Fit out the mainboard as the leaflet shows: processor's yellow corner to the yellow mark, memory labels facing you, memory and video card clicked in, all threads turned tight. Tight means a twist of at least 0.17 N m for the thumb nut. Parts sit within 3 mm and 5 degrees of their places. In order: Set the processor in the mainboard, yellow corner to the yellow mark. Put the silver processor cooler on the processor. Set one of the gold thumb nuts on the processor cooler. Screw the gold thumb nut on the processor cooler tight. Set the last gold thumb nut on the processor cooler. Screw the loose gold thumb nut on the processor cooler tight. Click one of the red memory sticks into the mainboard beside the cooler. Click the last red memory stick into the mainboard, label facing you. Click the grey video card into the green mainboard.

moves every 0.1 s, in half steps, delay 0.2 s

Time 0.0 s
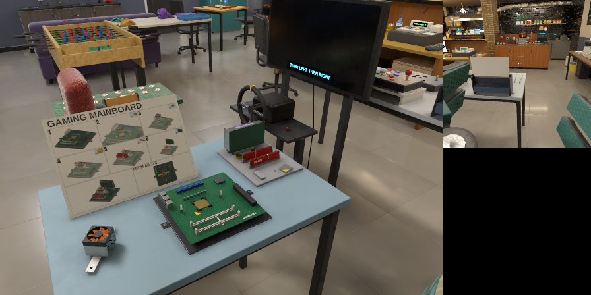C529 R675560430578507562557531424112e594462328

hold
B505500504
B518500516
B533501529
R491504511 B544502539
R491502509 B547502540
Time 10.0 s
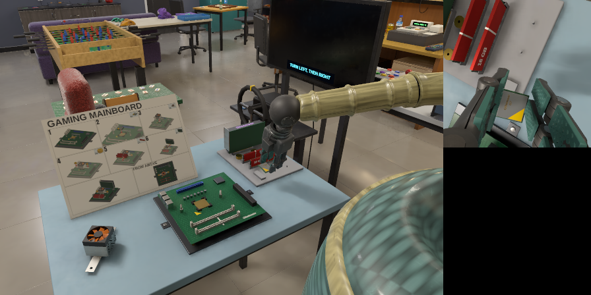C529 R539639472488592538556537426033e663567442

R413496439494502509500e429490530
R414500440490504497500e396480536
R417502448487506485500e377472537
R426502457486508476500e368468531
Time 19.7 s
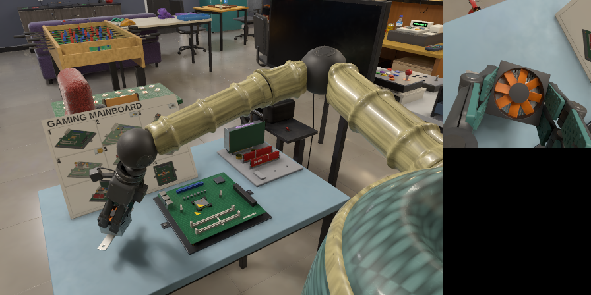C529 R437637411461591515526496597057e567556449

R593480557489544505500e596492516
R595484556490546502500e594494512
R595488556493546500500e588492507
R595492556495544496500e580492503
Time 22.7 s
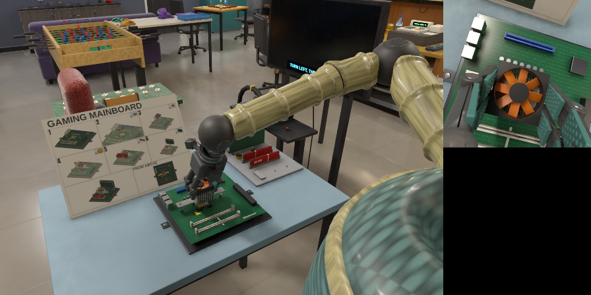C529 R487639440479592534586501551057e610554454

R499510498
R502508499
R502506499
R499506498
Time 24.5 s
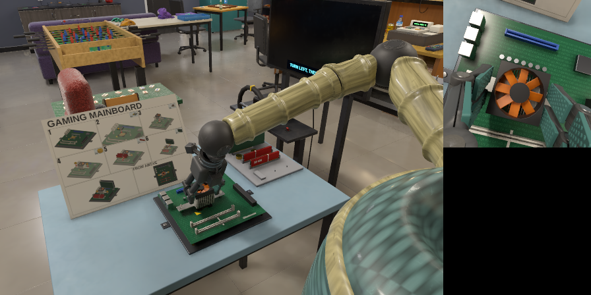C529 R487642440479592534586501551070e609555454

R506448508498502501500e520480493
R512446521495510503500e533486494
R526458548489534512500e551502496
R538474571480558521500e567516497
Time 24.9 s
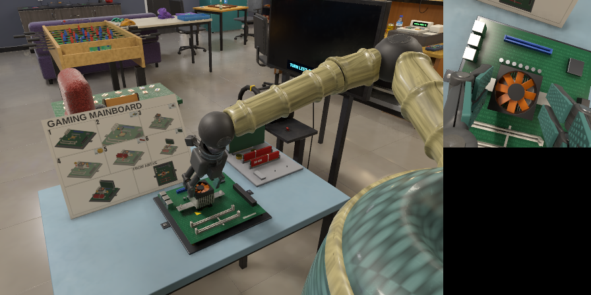C529 R488634442479592534587502550070e613551453

R541488576480568527500e569526498
R540494575482570527496e564526497
R538500569485572528500e557530497
R536500565488572528491e551526496
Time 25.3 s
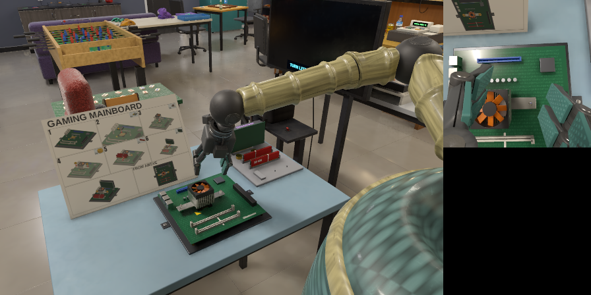C529 R494629454478593531597518516070e624554452

R535502564490570527500e543520495
R532504563490570527495e538522495
R532506560490570527500e534524496
R532504560487572526496e529524497
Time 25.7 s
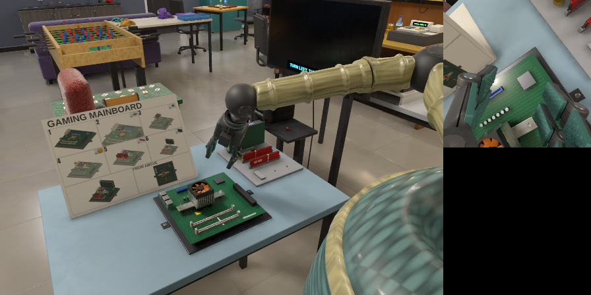C529 R502629469476591533586536463061e635559451

R531506559487572526500e527518496
R532508560486570525496e522520497
R531506559486570525500e522520497
R534508559484570523500e518518497
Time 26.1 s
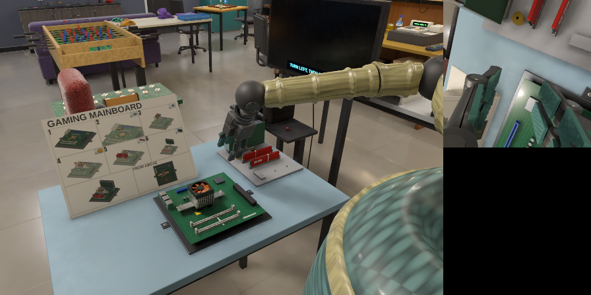C529 R510631483477590537540544419048e643565450

R534510559479570519500e507514500
R531510559474570516500e495512503
R530512557471570511500e489510505
R533514558469570507500e483512507
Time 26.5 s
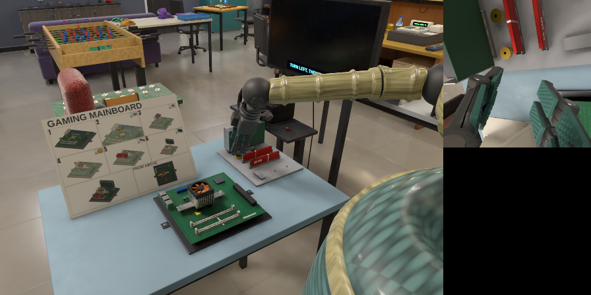C529 R517632495481591536493535407047e645568450

R535514561465568502500e474508508
R535518561464568498500e464508511
R534522559467566494500e458510513
R533526558471560491500e455512512
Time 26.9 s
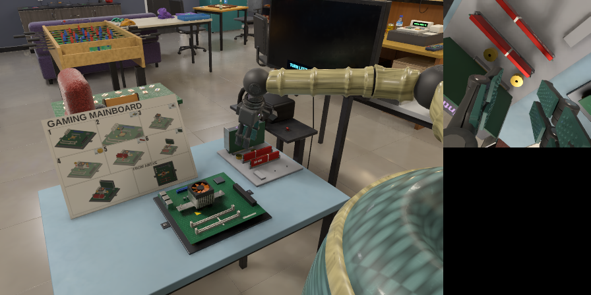C529 R524635508490597520445512418047e641571451

R527528545480540492500
R517528527489520495500
R508516511
R502504503502502499500
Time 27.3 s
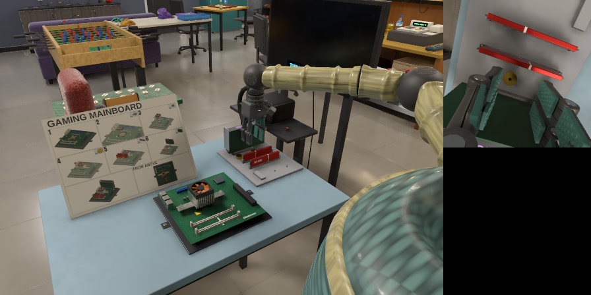C529 R531641520499600501416500446047e632573454

hold
hold
R497512500499498498487
R500526500
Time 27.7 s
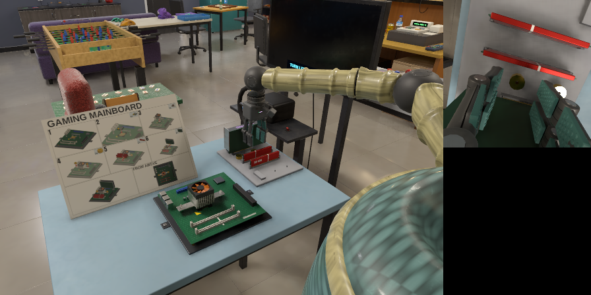C529 R532643521500600499414500449047e631574454

R500534500
R500534500e495516503
R499532498e495520503
R498528497
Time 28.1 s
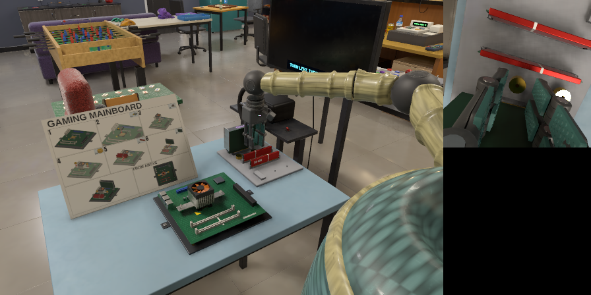C529 R532648522501600499414500449034e630576455

R499514498
hold
hold
R499500498500500500479
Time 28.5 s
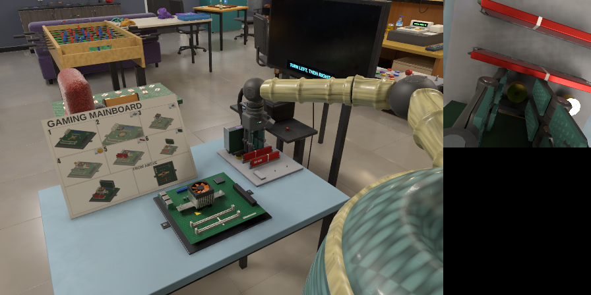C529 R532653522501600499414500449034e630578455

R499500498
hold
hold
hold
hold
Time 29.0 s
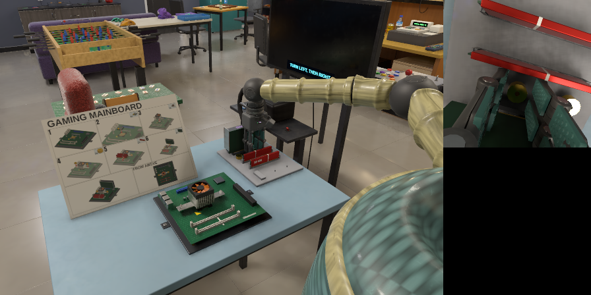C529 R532653522501600499414500449034e630578455

hold
hold
hold
R499498498500500500491
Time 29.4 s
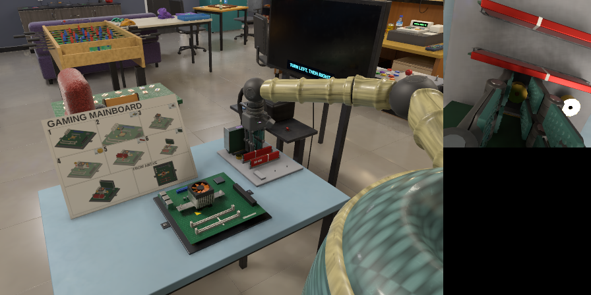C529 R532653522501600499414500449021e630578455

hold
hold
R500480500
R500458500
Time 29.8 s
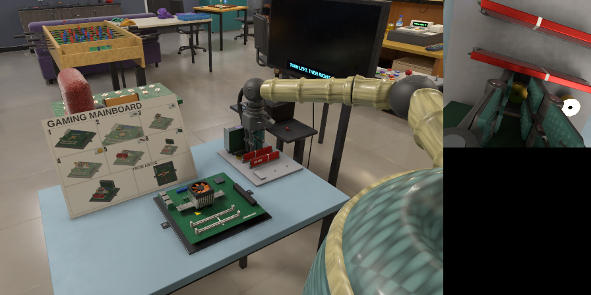C529 R532653522501600499414500449021e630578455

R498442497e503478498
R495436493502496499500e505478497
R489426484510478500500e517472493
R478414472519458506500e528462491
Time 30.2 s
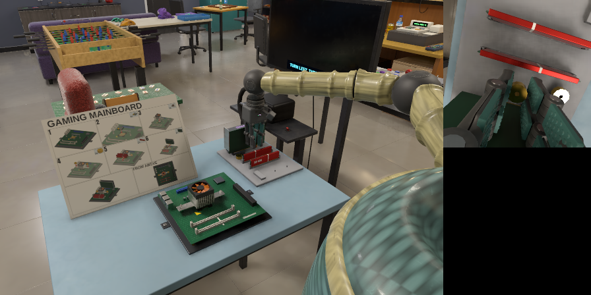C529 R532643521501600499415501448021e630574455

R467416452525442507500e535464488
R456428441529436507500e537470486
R453448436532432504500e535480488
R450458432533432501500e529486489
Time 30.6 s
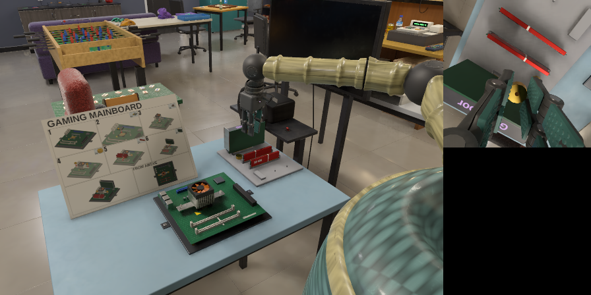C529 R525626512494598516441510420020e637567452

R451466430532432497500e517488493
R450474428531432493500e511488495
R448480429528432491500e500486497
R447484427522432487500e488486501
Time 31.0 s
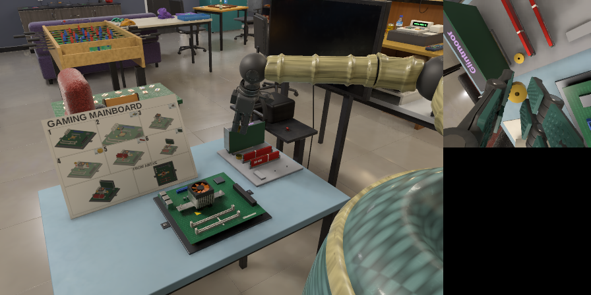C529 R516619499484593532481529406020e641564450

R448490426519432482500e478484503
R448494426517430479500e469482505
R450498425514430475500e465482505
R450500425513430476500e460484506
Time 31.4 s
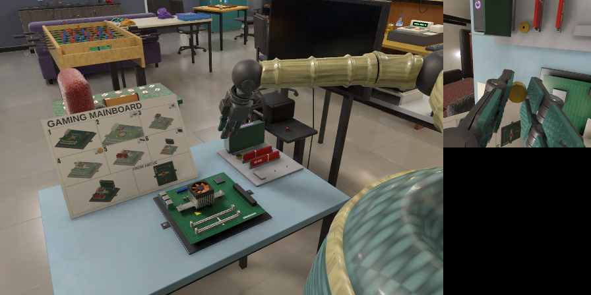C529 R505616484476589538532544416020e639561450

R450506425510432476500e456484507
R448508426506430474500e447484508
R450514425502430472500e440488508
R450516425497432471500e430490508
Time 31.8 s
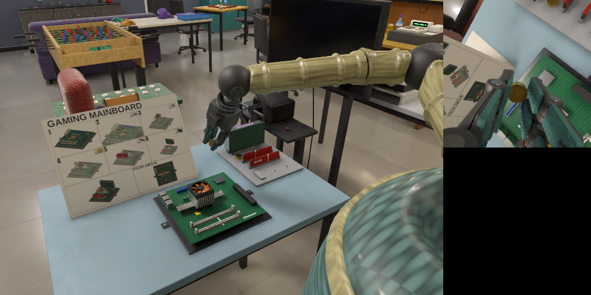C529 R493617466475591532580538454020e627556452

R453522426493432469500e422496508
R450526425488432469500e414500506
R450536425487432470500e411508506
R451542427485432471500e406518505
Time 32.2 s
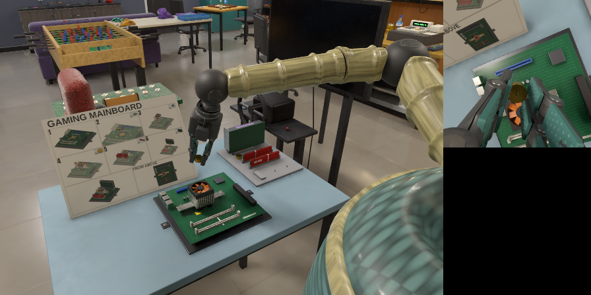C529 R484621452482597519598519494020e616555453

R456556431486436476500e410530504
R464566442486442480500e423536502
R476562463491462487500e448534502
R487550482495482496500
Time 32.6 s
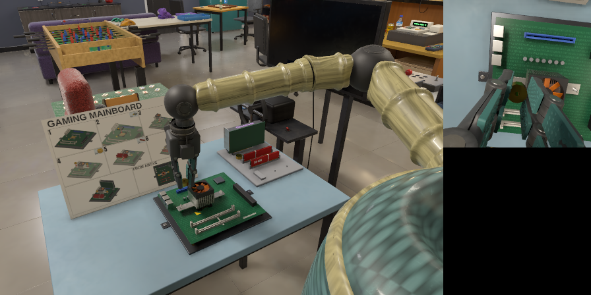C529 R474632437496600503592502540020e596558455

R498532494
R500516497500500500500
R500508500
hold
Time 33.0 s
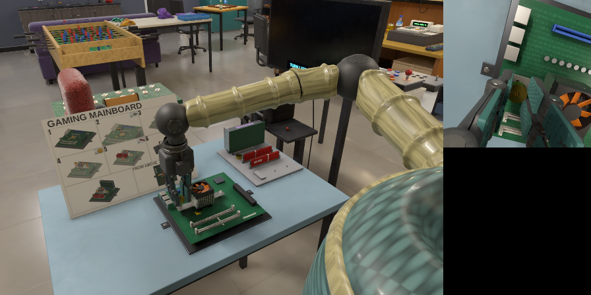C529 R472641433500600499586501551020e589564455

R500502500
hold
hold
hold
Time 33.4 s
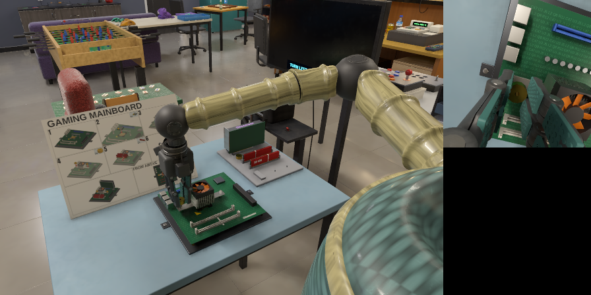C529 R472642433500600499586500551020e588565455

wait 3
R500502500
R502504499501500502500
R502506499
R500508500
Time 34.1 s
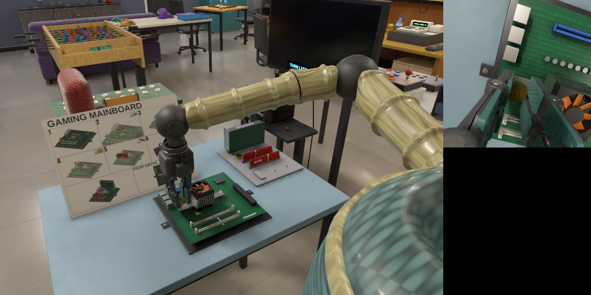C529 R472643434500600499586500551020e588565455

R499510498
R499510498
R500510500
R500508500e501510502
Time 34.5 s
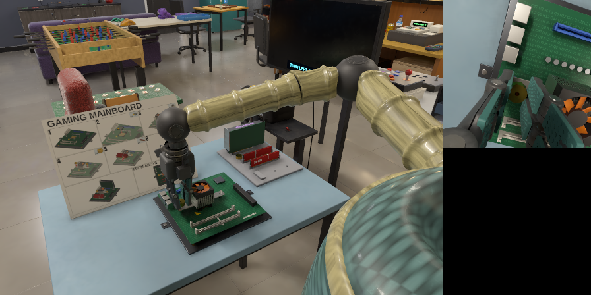C529 R472644433499600500586500551020e589565455

R499510498e498510501
R500510497e498510501
R500500500
hold
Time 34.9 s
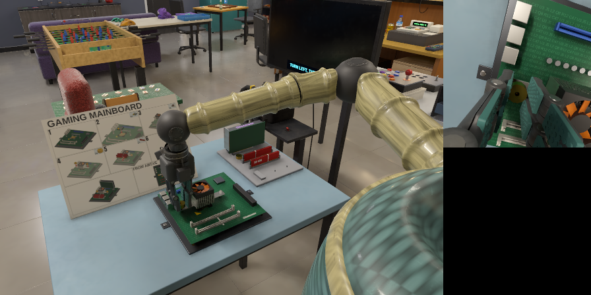C529 R472646434499600500586500551020e588566455

hold
hold
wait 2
R499500498500514500500
R497500500500534500500
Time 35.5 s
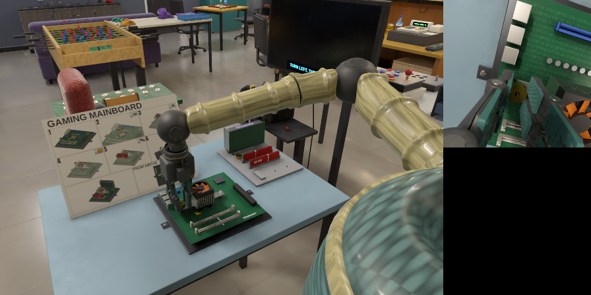C529 R472646434500600500586500551020e588567455

R497502500500562500500e496490498
R497502500500588500500e496490498
R497502500500600500500e496490498
R497502500500602500500
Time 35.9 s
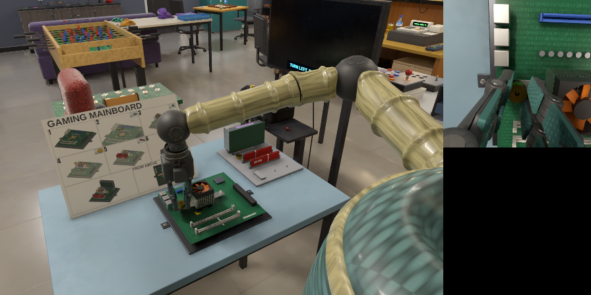C529 R472646434500600500598500520020e588565455

R497502500500604500500e495484496
R497502500500604500500e496490498
R499500498500602500500e499492498
R499500498500602500500
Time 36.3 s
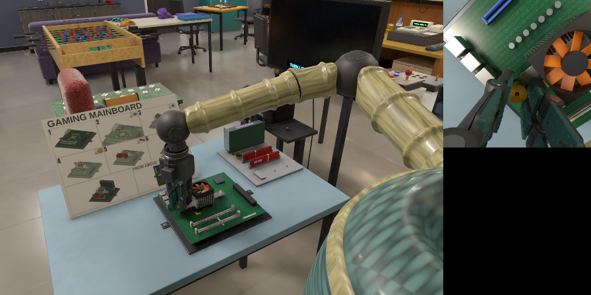C529 R472646434500600500585500447020e587562454

R497500500500604500500e495486496
R497500500500602500500
R497500500500602500500e495486496
R499500498500604500500
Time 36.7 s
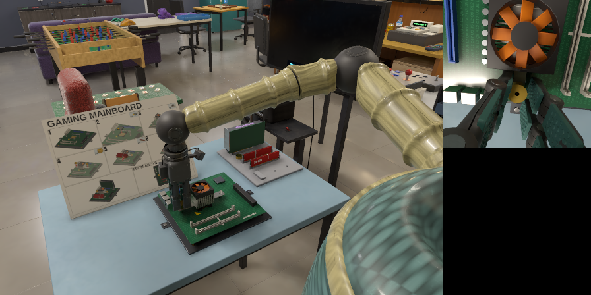C529 R472646434500600500525500403020e587559454

R499500498500606500500e497482495
R499500498500608500500
R499500498500606500500e494482495
R499500498500606500500
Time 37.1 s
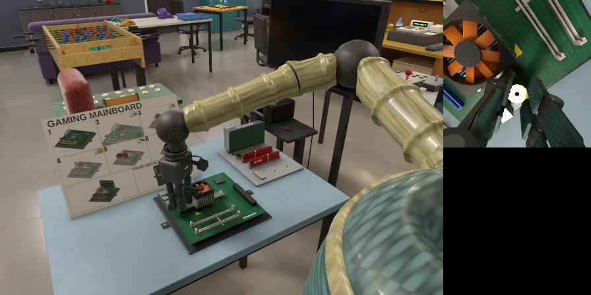C529 R472646434500600500450500414020e586555453

R499500498500608500500e495480493
R499500498500608500500
R499500498500608500500e493482493
R499500498500594500500
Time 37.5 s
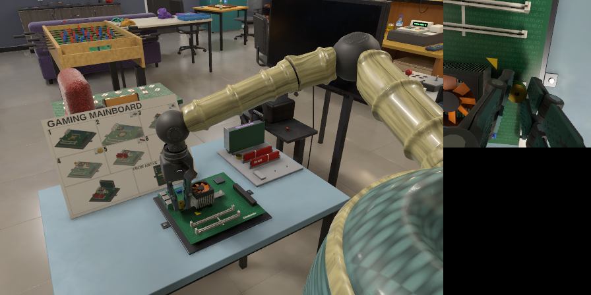C529 R472646434500600500403500475020e584550451

R499500498500576500510e495482493
R499500498500536500506
R499500498500486500500
R500500500500442500500e505516507
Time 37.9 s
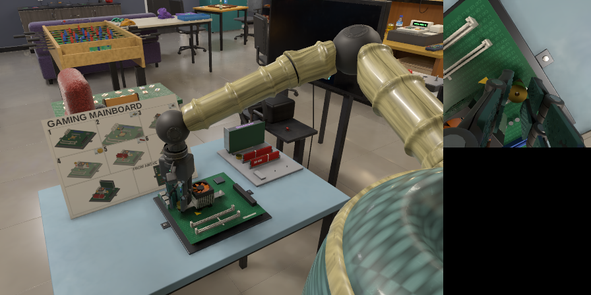C529 R472646433500600500407500537031e583545449

R500500500500412500500e510526510
R500500500500400500500e510528510
R500500500500396500500
R500500500500394500500e507522507
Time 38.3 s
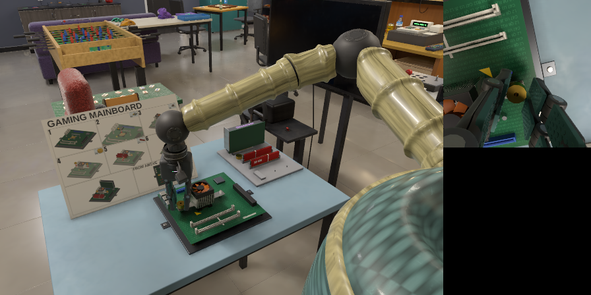C529 R472646434500600500402500481027e584550451

R500498500500394500500e509526509
R500502500500394500500
R498500501500394500500e505522507
R499500498500394500500
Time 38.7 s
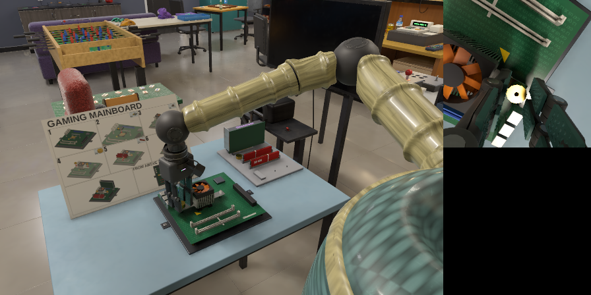C529 R472646434500600500436500423027e585553452

R500500500500394500500e506520505
R500498500500394500500e506520505
R499500498500394500500e506520505
R499500498500396500500e503520505
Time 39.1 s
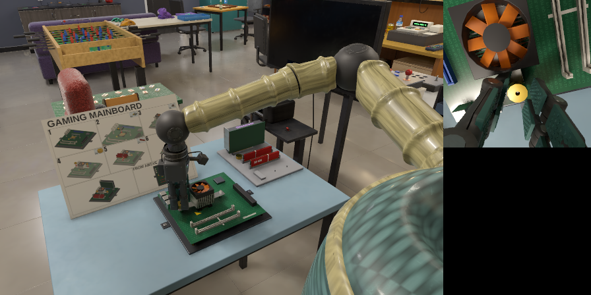C529 R472646434500600500509500400027e586557453

R500500500500394500500
R500500500500394500500e505516504
R500500500500394500500
R502502499500394500500e502518503
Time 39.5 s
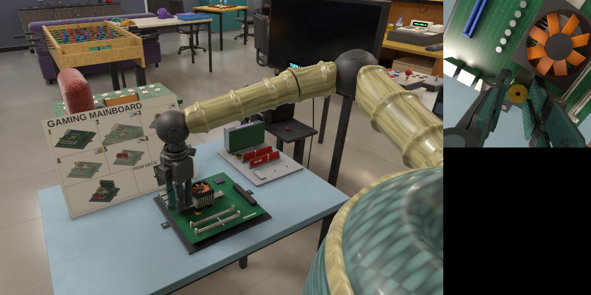C529 R472646434500600500577500436027e587561454

R500500500500394500500e505518504
R500500500500394500500e502518503
R500498500500394500500
R499500498500394500500e501510502
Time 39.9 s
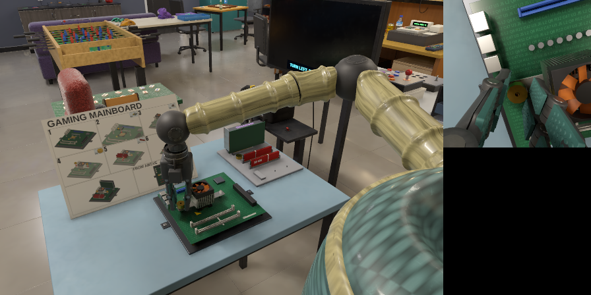C529 R472646434500600500600500509027e588565455

R499500498500406500500e502518503
R500500500500424500486
R500498500500464500500
R499500498500514500500
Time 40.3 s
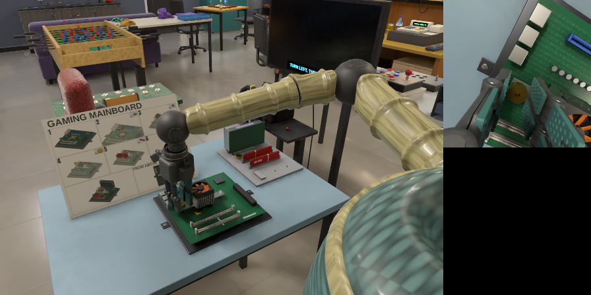C529 R472646434500600500568500573027e588568455

R499500498500558500500e499494498
R499500498500588500500e499494498
R499500498500602500500e499492498
R499500498500606500500e499488498
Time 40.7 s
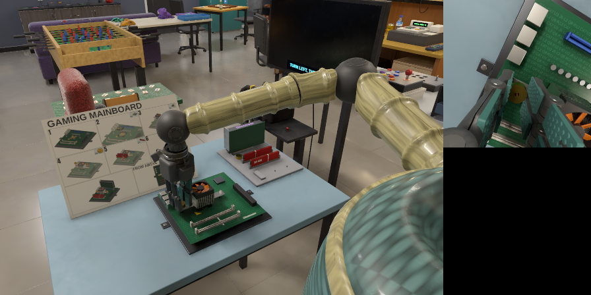C529 R472646434500600500580500560021e588567455

R499500498500606500500e496488498
R499500498500606500500e495484496
R499500498500606500500e495486496
R499500498500606500500e495486496
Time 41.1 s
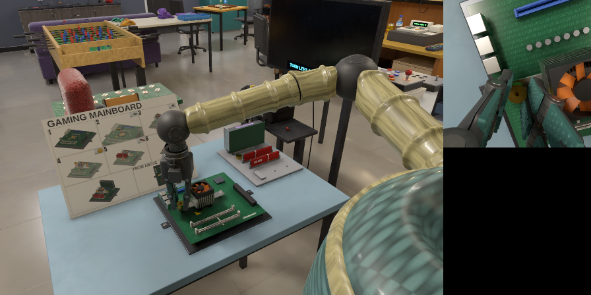C529 R472646434500600500599500486021e588564455

R497500500500606500500e495484496
R497500500500606500500e495484496
R497500500500606500500e495484496
R497500500500606500500e495484496
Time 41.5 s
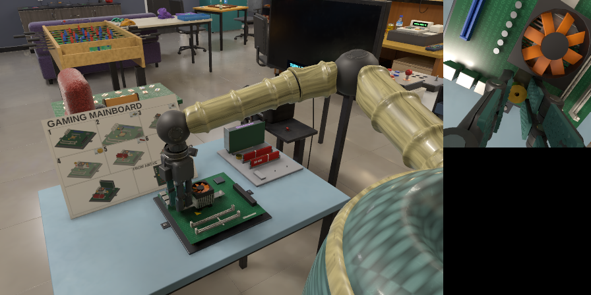C529 R472646434500600500560500420021e587561454

R497500500500608500500e495484496
R497500500500606500500e494482495
R497500500500606500500e494480495
R497500500500606500500e494480495
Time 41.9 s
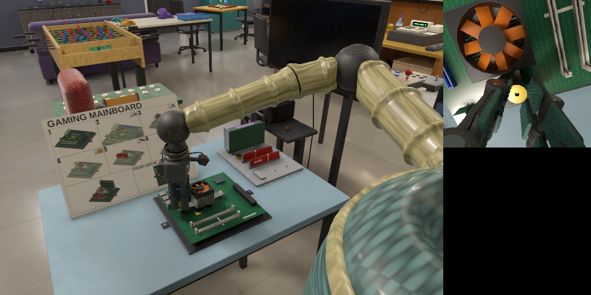C529 R472646434500600500476500403021e586557453

R497500500500606500500e494482495
R497500500500606500500
R497500500500606500500e491476491
R497500500500606500500e493480493
